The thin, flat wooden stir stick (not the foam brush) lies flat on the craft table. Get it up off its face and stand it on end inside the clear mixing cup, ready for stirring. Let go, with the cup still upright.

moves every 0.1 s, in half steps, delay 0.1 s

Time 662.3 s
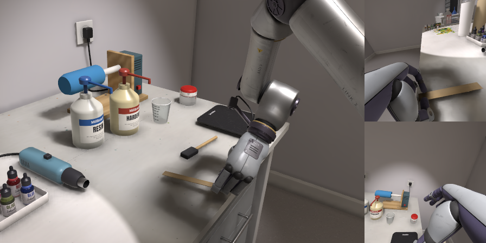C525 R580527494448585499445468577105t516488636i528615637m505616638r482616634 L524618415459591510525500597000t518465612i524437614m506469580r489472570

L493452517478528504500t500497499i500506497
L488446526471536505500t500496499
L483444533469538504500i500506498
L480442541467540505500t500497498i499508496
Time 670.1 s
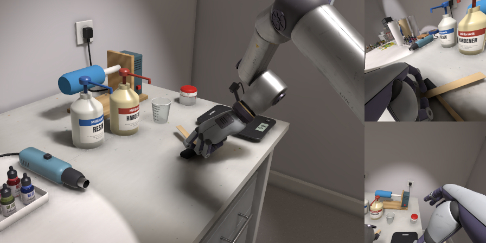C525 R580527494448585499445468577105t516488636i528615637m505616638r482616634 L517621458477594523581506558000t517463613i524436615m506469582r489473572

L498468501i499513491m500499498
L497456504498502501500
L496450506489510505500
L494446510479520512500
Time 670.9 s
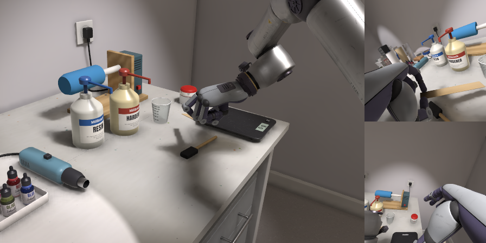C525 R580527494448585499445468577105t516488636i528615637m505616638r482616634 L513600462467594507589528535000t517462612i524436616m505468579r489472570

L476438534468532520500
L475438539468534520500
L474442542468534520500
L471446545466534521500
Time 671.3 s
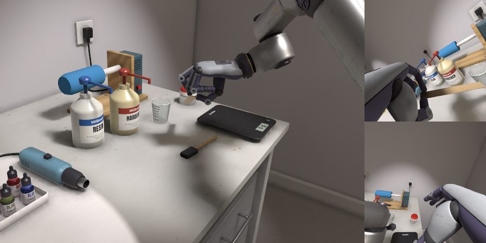C525 R580527494448586499445468577105t516488636i528615637m506616638r482616634 L507586469454588493589546502000t517462612i524436616m506468579r489472570

L469450546468534520500
L469454546468534520500
L467458547467534523500t501491496i499514489m500500499
L468464549468532520500
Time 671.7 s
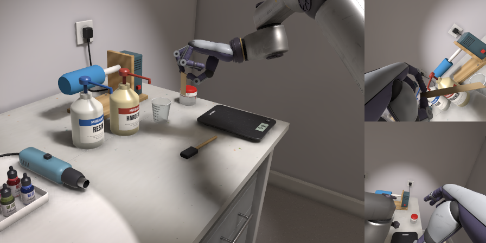C525 R580527494448585499445468577105t516488636i528615637m506616638r482616634 L500574479439578485577555468000t517462612i524436616m505468579r489472570

L468468549468534520500
L468472549468534520500
L469478546468534520500
L469484546468534520500
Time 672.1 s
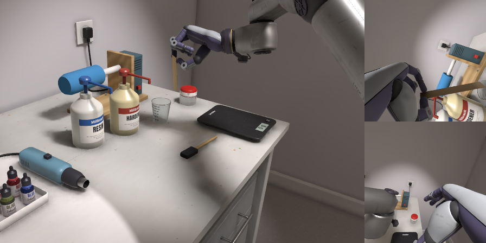C525 R580527494448585499445468577105t516488636i528615637m506616638r482616634 L492567489424563484557553437000t517462613i524436616m506468578r489472570

L473492540471532518500
L477498536475528517500
L484500526479520512500
L489504519485516510500
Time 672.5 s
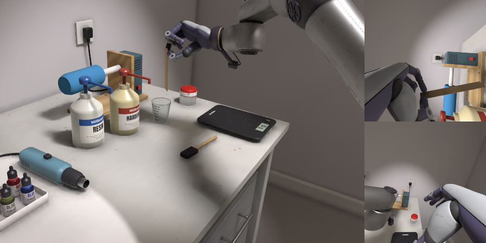C525 R580527494448585499445468577105t516488636i528615637m505616638r482616634 L486564498414549489535543416000t517462613i524436616m505468578r489472570

L494502510
L496502502498504501500
hold
L500500500
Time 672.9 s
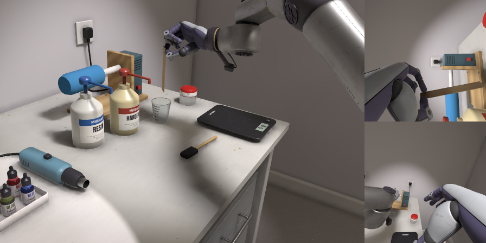C525 R580527494448585499445468577105t516488636i528615637m505616638r482616634 L485564500412546492528539412000t517462613i524436616m505468578r489472570

hold
L494506496504500494500
L482512491508502489500
L475524485511502486500t501492496i499514488
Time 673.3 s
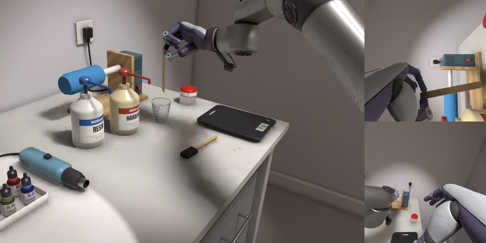C525 R580527494448585499445468577105t516488636i528615637m506616638r482616634 L484565499413549493529540413000t517462613i524436616m505468578r489472570

L474538484512504483500
L480552487509504487500
L493560495
L501564502
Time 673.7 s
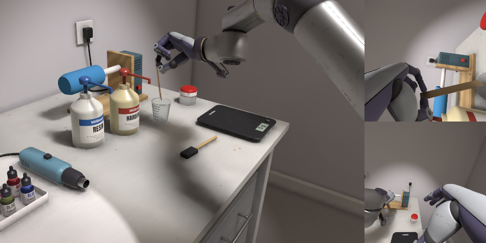C525 R580527494448585499445468577105t516488636i528615637m505616638r482616634 L480575497418557499531543415000t517463613i524436615m506468578r489472570

L503560505
L504552507
L502536504
L501524502
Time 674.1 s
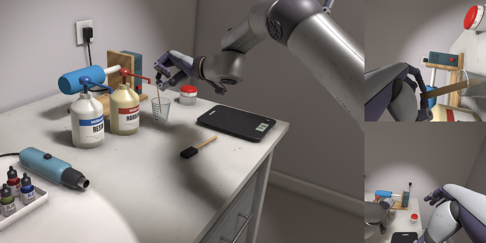C525 R580527494448585499445468577105t516488636i528615637m505616638r482616634 L480587498418557499531543415000t517464614i524437614m505468578r489472570

L501520502t501490494i499513490
L498510501
hold
hold
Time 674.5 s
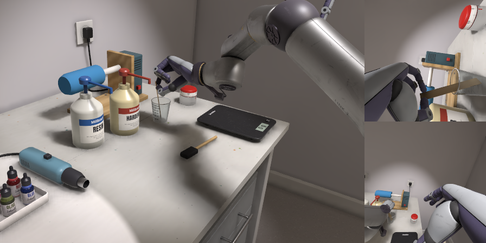C525 R580527494448585499445468577105t516488636i528615637m506616638r482616634 L480590498418557499531543415000t517464614i524437614m506468578r489472570

hold
Lt501494497i500508495
Lt500499499i500501499
Lt500501500i500499500
Lt500502500i500498500
Lt500503500i500497500
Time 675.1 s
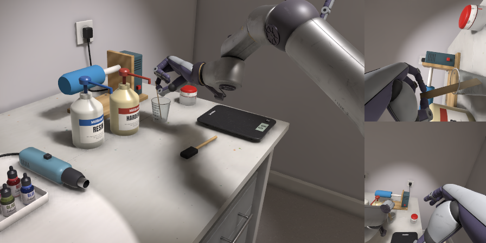C525 R580527494448585499445468577105t516488636i528615637m506616638r482616634 L480590498418557499531543415000t517464614i524436614m506468578r489472570

Lt500504500i500495500m500499507r500500506
Lt500502499m500498513r500499510
Lm500498513r500499512
L504498500t500503499i500496500m500497511r500498510
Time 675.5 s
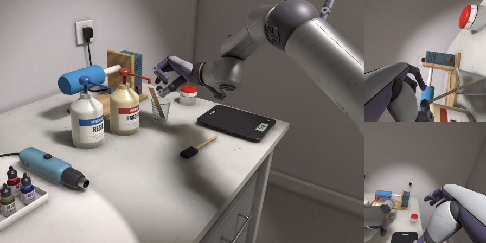C525 R580527494448585499445468577105t516488636i528615637m505616638r482616634 L480590498418557499531543415002t517468613i525431614m505467588r489472578

L512492503t500508502i501491500m500497508r500498508
L524482508501498497500t500511503i501487500
L540466514503498492500t500508503
L553448517505500487500
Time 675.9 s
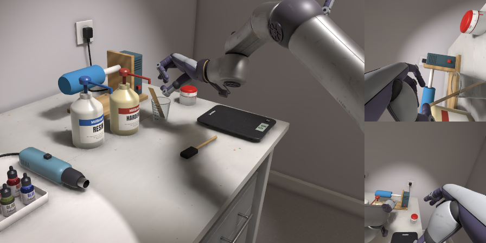C525 R580527494448585499445468577105t516488636i528615637m506616638r482616634 L484588499419558499532543416018t517476615i526420614m506464597r489470587

L561436519505500482500m500500501
L563430520506500479500
L561428519507500479500
L550432516506500481500
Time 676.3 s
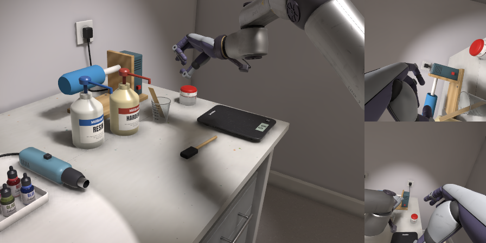C525 R580527494448585499445468577105t516488636i528615637m505616638r482616634 L497574504427569501538542418022t517479616i526417614m506464598r489470588

L537448513504500485500
L524464508504500489500
L511484504
hold
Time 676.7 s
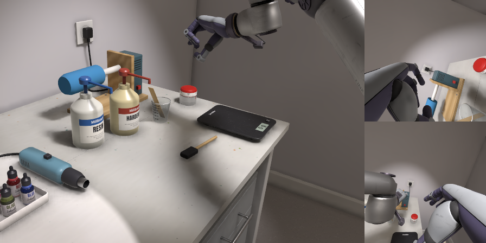C525 R580527494448585499445468577105t516488636i528615637m505616638r482616634 L505564506434575504542541419022t517479616i526417614m506464599r489470588

Lr500500501
hold
hold
hold
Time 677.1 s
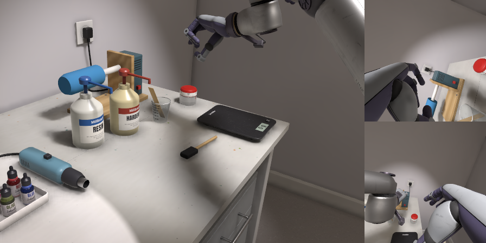C525 R580527494448585499445468577105t516488636i528615637m505616638r482616634 L505564506434575504542541419022t517479616i526417614m506464599r489470588

hold
hold
hold
hold
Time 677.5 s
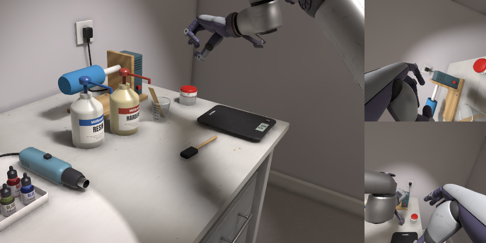C525 R580527494448585499445468577105t516488636i528615637m506616638r482616634 L505564506434575504542541419022t517479616i526417614m505464599r489470588

done
